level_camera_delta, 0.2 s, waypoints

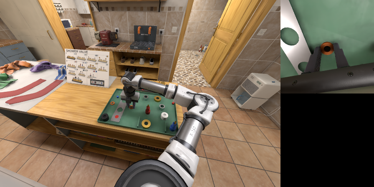R -63 502 427, 0 100 1, 97 0 -22, 30. Base. Camera 1380, 0 67 74, 100 0 0

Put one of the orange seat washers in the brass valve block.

R505485510501501500496 B500500500
